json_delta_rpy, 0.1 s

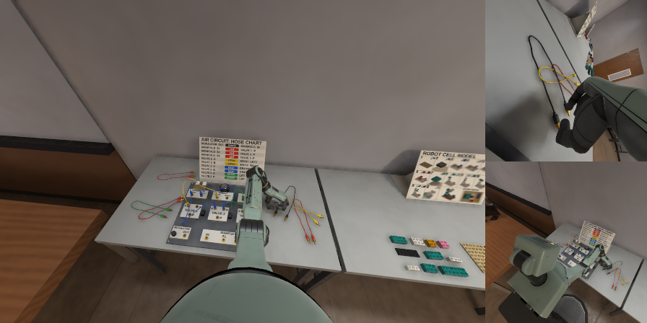R 610 -161 36, -41 -5 -91, 1 -100 5, 11, tips 22 35 129, 23 78 131, 8 52 89, -14 48 79. Base. Head 3 44. Camera 112 4 889, 72 4 -70, 5 -100 0

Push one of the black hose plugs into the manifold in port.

{"arm": {"position": {"x": -2.7, "y": 0.3, "z": -7.7}, "grip": 0.10}}
